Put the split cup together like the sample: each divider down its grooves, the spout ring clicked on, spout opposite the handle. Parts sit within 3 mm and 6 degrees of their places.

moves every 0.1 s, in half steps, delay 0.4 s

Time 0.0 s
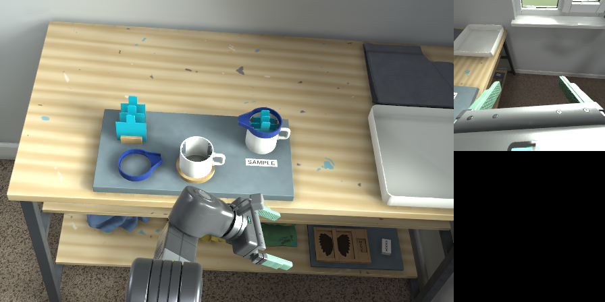C552 R554793424580559510516495401110e497703348

hold
E499510
E498535
E497566
E496590
E495595
E496578
E497548
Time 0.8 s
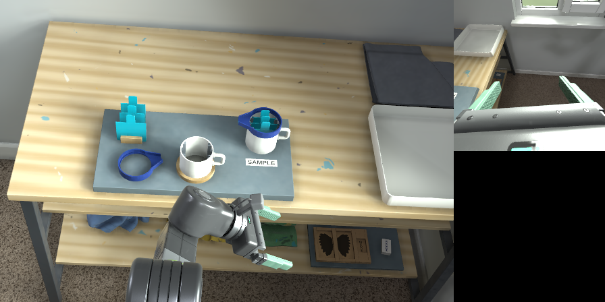C552 R554793424580559510516495401110e497703348

hold
hold
hold
hold
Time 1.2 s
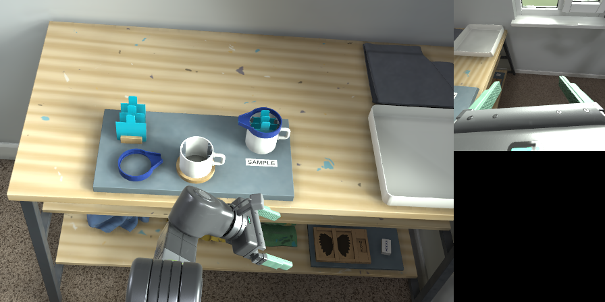C552 R554793424580559510516495401110e497703348

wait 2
B500501500
B501507500
B503518500
B504529500
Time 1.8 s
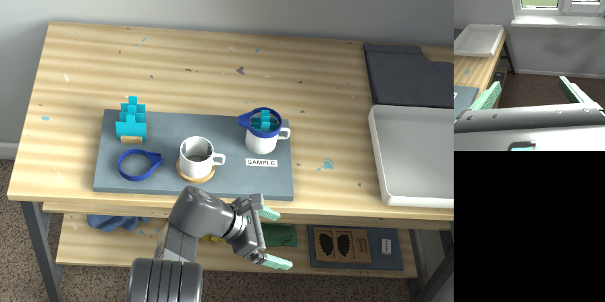C552 R554793424580559510516495401110e497703348

B505539500
B507547500
B508554500
B508559500
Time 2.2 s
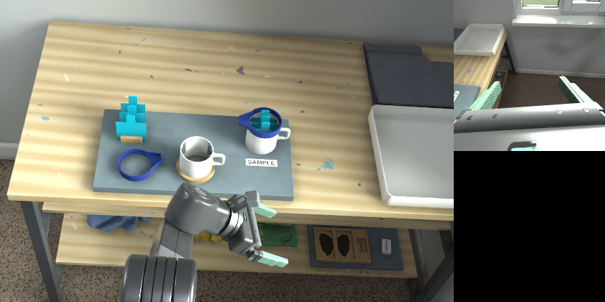C552 R550793427580559510516495401110e494703350

B509562500
B509564500
B509564499
B509562499
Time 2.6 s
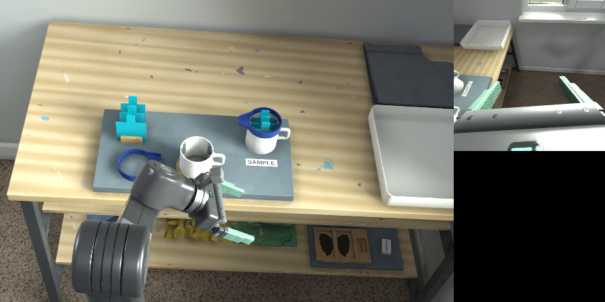C552 R532793440580559510516495401110e477703362

B508557500
B507551500
B506544500
B505536500
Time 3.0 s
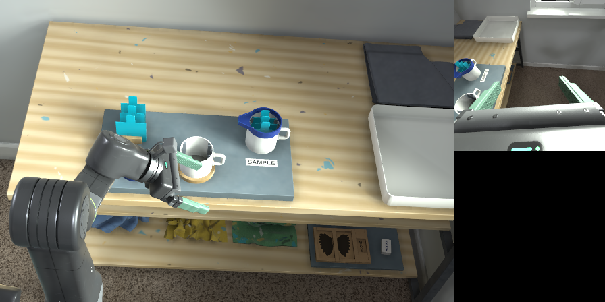C552 R508793457580559510516495401110e454703378

B504526500
B502515500
hold
hold
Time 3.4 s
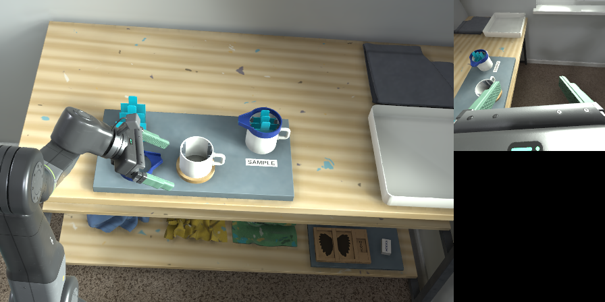C552 R490793470580559510516495401110e435703392

hold
hold
hold
hold
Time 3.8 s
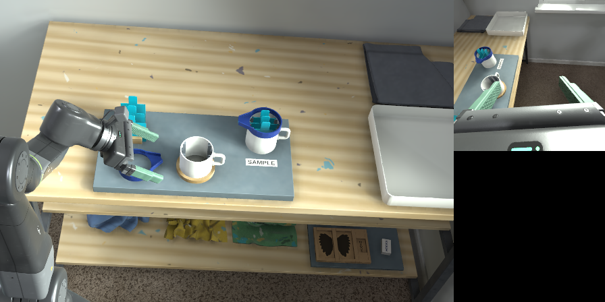C552 R486793473580559510516495401110e428703396

hold
R493508519500502500460
R482516545500502500460
R473524568502504502460
R469530581502506502500
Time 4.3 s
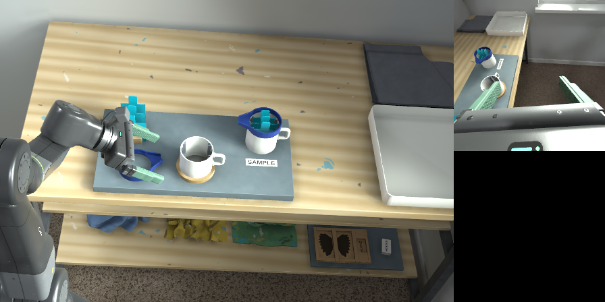C552 R486793473580559510516495401110e429703396

R463534588502506500460
R461534588502504500460
R461536586502504500460
R461536584502504500479
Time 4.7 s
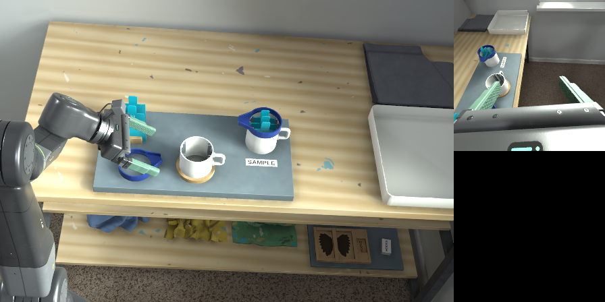C552 R483796482580559509514496401104e429703407

R461538584502504500500
R461540582502504498500
R459542582502504498500
R458544580502504500500
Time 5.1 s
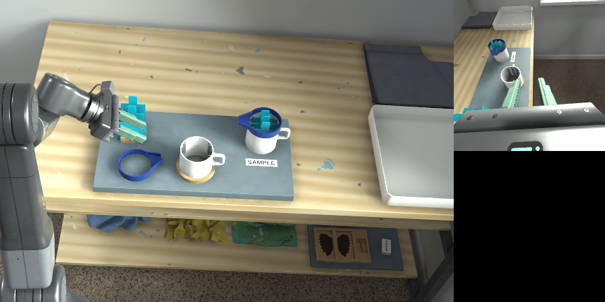C552 R474804501581559506509497400024e425708431

R460548578504504499500
R462548576504504497500
R463550570
R466550561502502500500
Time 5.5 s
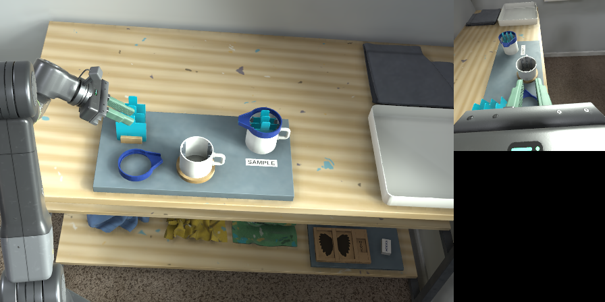C552 R465813520582558503506498400022e420718451

R476538544
R486524528
R493512511
hold
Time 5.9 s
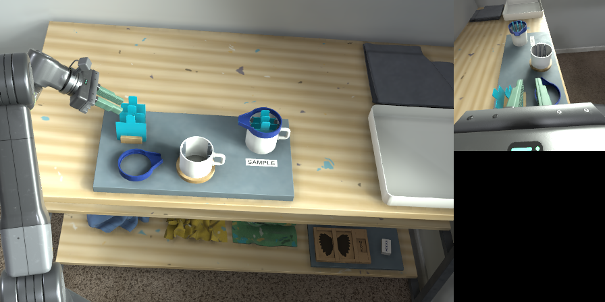C552 R456824538582557501502499400022e413731468

hold
hold
hold
hold
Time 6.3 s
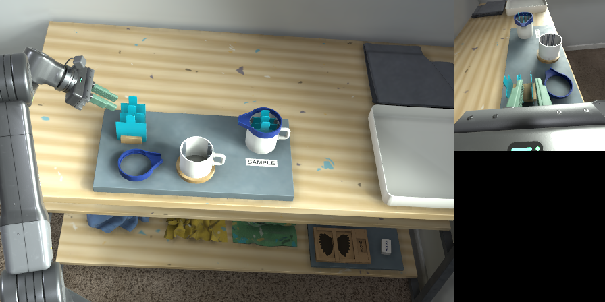C552 R452831545583556501502500400022e410739475

R501496496
hold
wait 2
R514510496
R524524497
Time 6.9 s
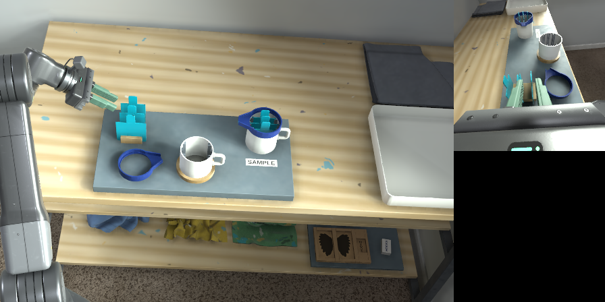C552 R452831545582557501502500400022e410739475

R532532498
R534534497
R534536495500502500500
R534536495
R528528496
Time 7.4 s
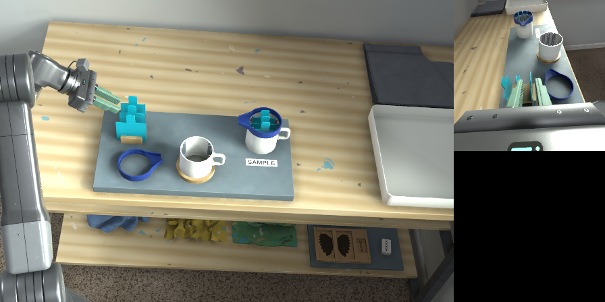C552 R455833545582557501502500400022e412740476

R520518495
R510508497
hold
R500498498
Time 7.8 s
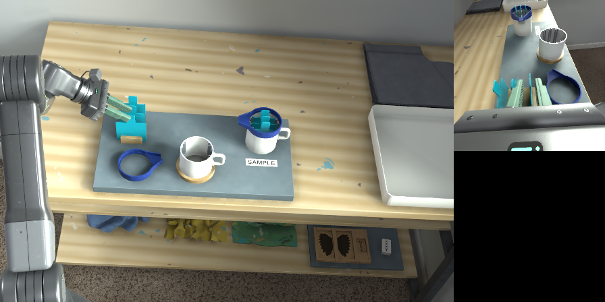C552 R462842545583556500501500400022e415744480

R500498498502500500478
hold
hold
hold
hold
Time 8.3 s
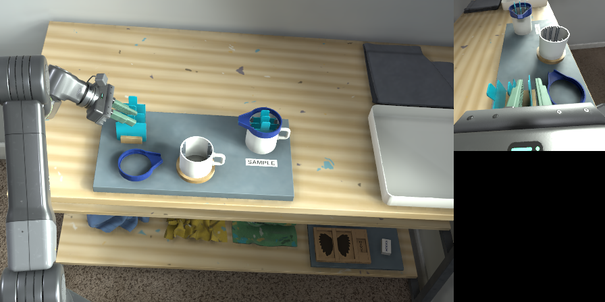C552 R464844545583556501501500400022e417745482

hold
R502496498
R502478498
R502456498
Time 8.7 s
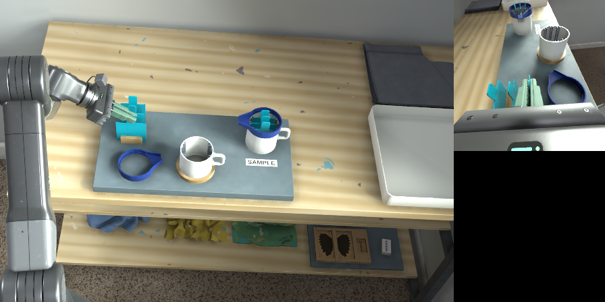C552 R464844545583556501501500400002e417745482

R499434496
R503418495
R515414488
R529420478
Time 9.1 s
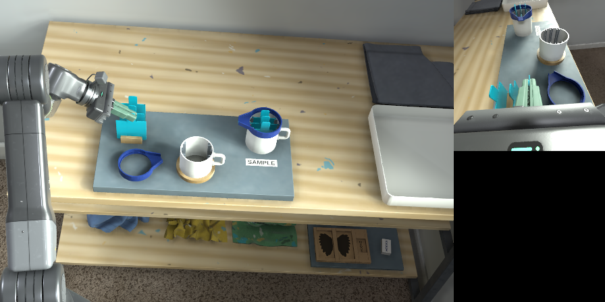C552 R465841545583556501501500400001e417744481

R551442463
R568468450
R575488445
R575500445
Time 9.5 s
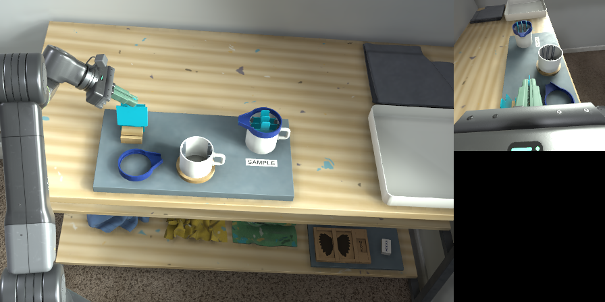C552 R467824543583556501501500400001e418735473

R570504448
R563504455
R548502465
R531500476
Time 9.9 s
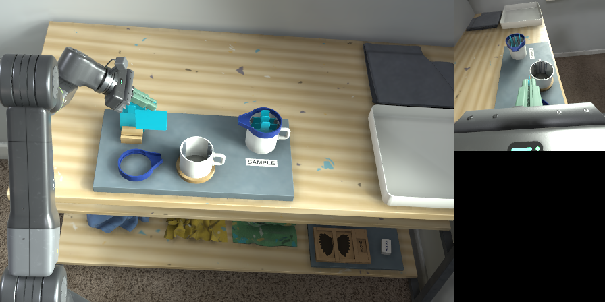C552 R481818533583556501501500400001e426727464

R514500486
hold
hold
hold
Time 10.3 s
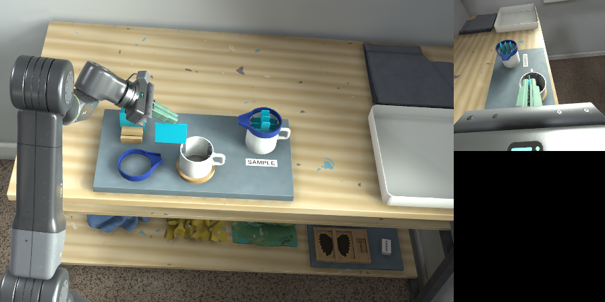C552 R494819524582557501501500400001e433723460

hold
R524498499
R548498500
R564498497
R566500497
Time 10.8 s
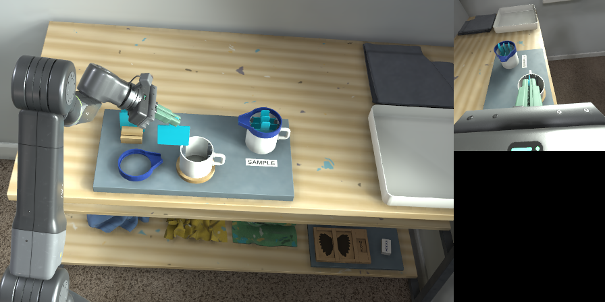C552 R495819524583556501501500400001e434723459

R548510498
R526522498
R508530499
R502536498
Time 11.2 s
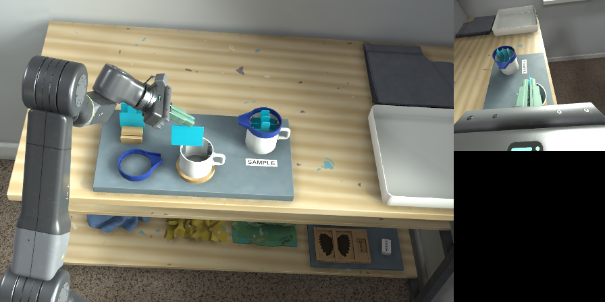C552 R506819524583556501501500400001e439724460

R500546498
R500558498
R500562498
R500558498
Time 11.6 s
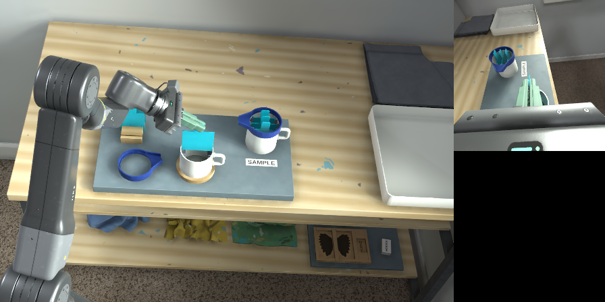C552 R511825524583556501501500400001e444726462

R500544498
R500528498
R497512496
hold
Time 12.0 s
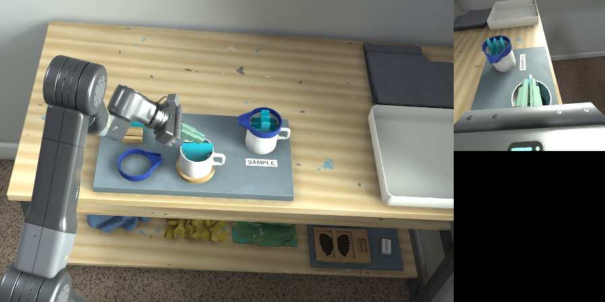C552 R511838524583556501501500400001e446732469

R500500498
hold
R500500498500500500510
R500500498500500500508
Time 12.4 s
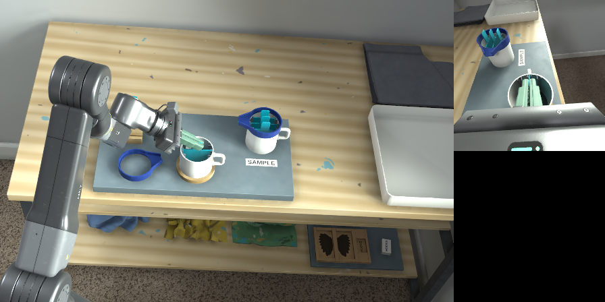C552 R511843524583556501501500400001e447736473

hold
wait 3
R500494498
R492478497
R482460498500500500513
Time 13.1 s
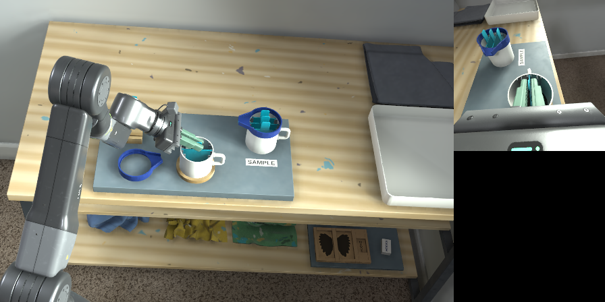C552 R511844524583556501501500400009e447737473

R466446505
R453446512
R435466527500500498500
R423490541
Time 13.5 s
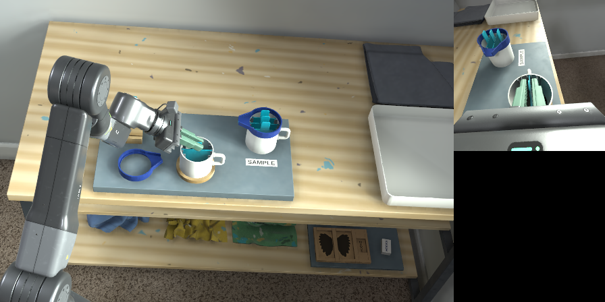C552 R510842524583556501501500400009e447735472

R416502548
R416502548
R417502545
R417502546500500498500
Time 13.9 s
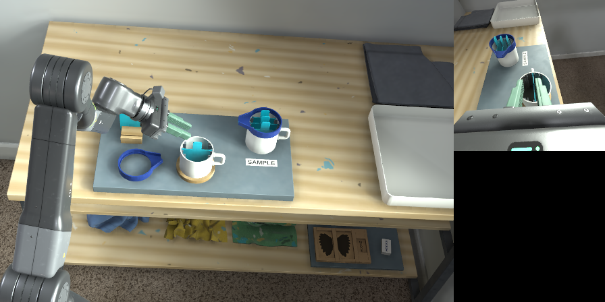C552 R500832527583556501501500400022e438731468

R417502546
R417504546
R423502543
R430502538
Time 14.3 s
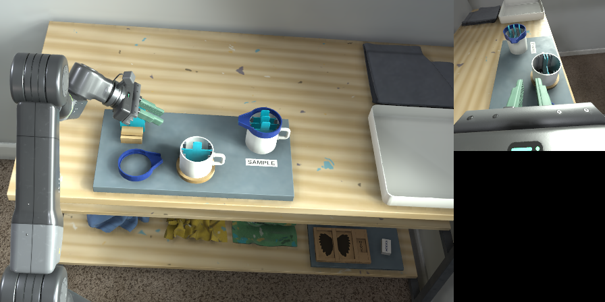C552 R481833538583556501501500400022e427735474

R447502527
R466500517
R487498508
hold
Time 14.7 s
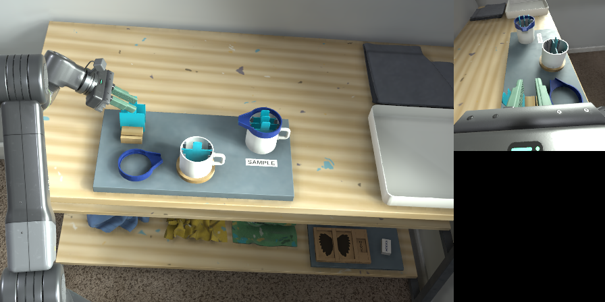C552 R463834549584555501501500400022e416742479

R502498498
hold
R502500498
R514512496
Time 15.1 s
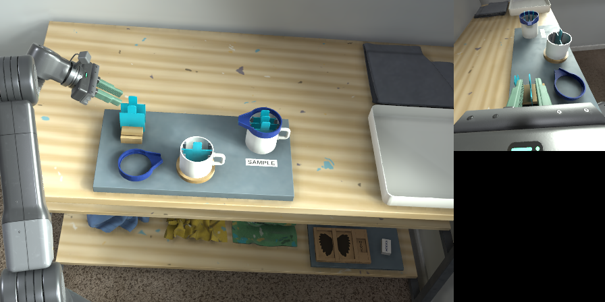C552 R454834553584555501501500400022e411746481

R526526497
R534534497
R538536497502500500500
R532530498
R522522497
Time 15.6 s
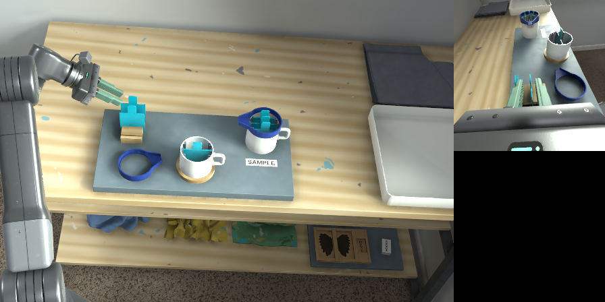C552 R455835553584555501501500400022e412746482

R512510496
hold
hold
R500498498500500500478
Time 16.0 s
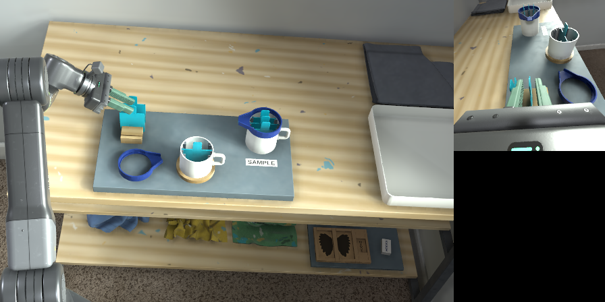C552 R463843553584555501501500400022e416750485

hold
hold
hold
hold
hold
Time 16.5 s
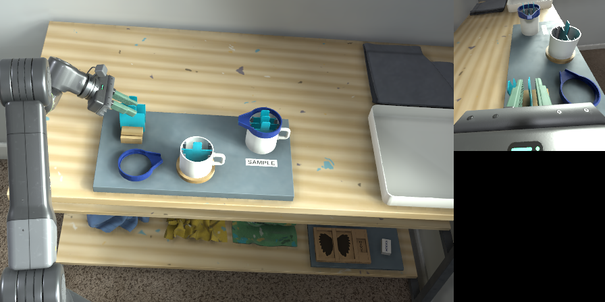C552 R464845553584555501501500400022e416751486

R502494498
R502476498
R502454498
R501432496
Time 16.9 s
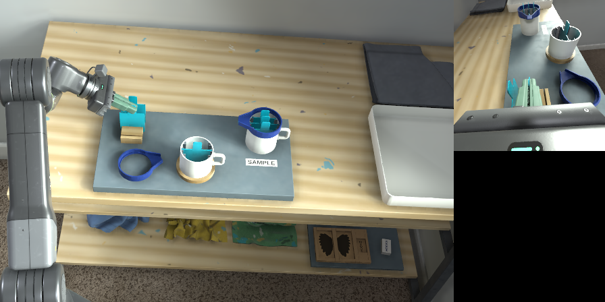C552 R464845553584555501501500400001e416751486

R503416494
R516412484
R533420473
R553444457
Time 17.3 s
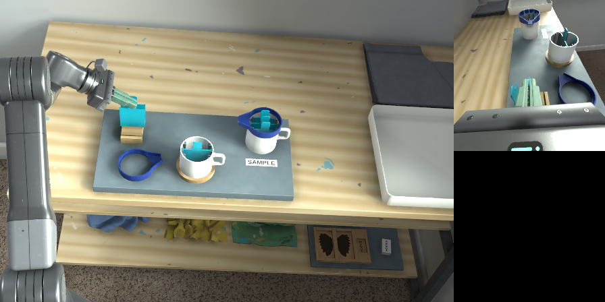C552 R464838553584555501501500400001e417748484

R567472444
R573490440
R573500440
R571504440
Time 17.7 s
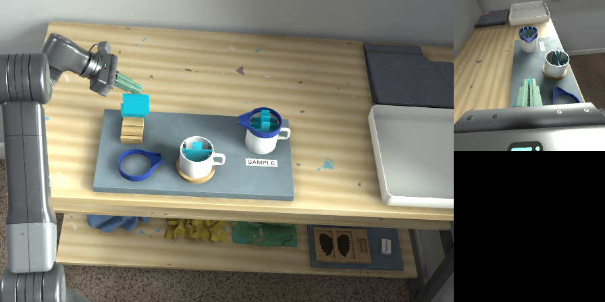C552 R469820549584555501501500400001e419737475

R563504445
R547502459
R531502474
R514500486
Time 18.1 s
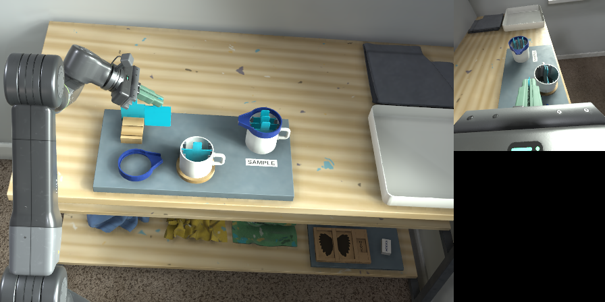C552 R485819537584555501501500400001e428729467

hold
hold
hold
hold
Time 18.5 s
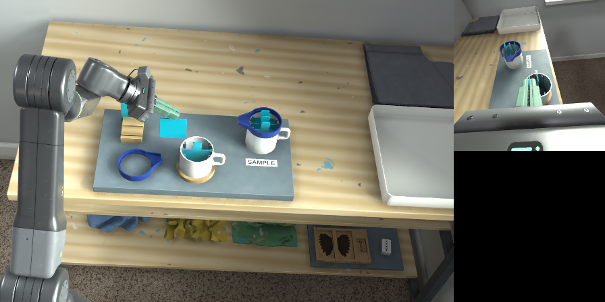C552 R494819529584555501501500400001e434726463

R524498499
R550498499
R566498497500498500500
R566498497
R546510498
R524524499
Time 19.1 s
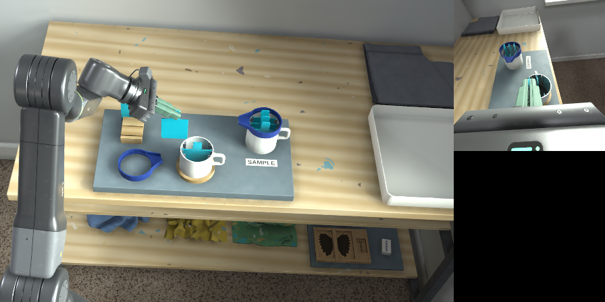C552 R496819529584555501501500400001e435726463

R508530499
R502534498
R499546496
R500560498
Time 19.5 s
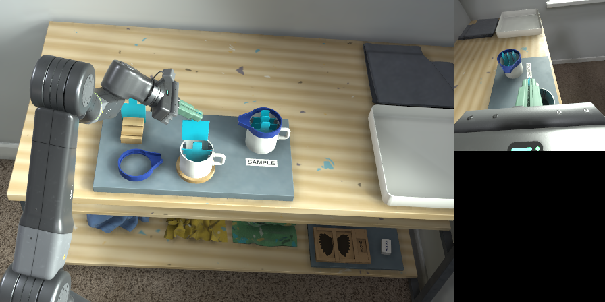C552 R509820529584555502502500400001e442727464

R500562498
R500558498
R500544498
R500528498
